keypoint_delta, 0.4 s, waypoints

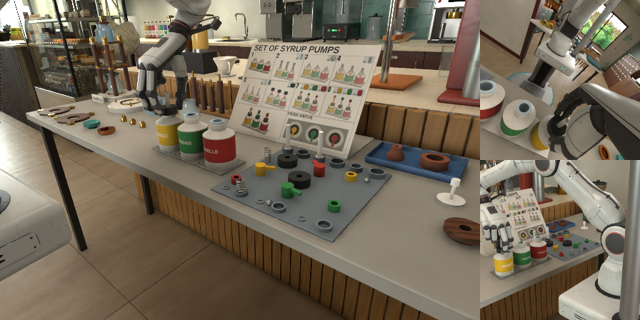R -210 214 859, 0 100 -1, -72 0 -69, 45, tips 20 33 176, 34 100 178, 8 100 178, -14 61 79, -31 59 72. Base. Camera 338, -2 41 91, 100 4 0

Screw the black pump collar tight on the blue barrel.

R500500500479500524520499479t501495500i500503500m500503500r500497511l501497509 B500500500
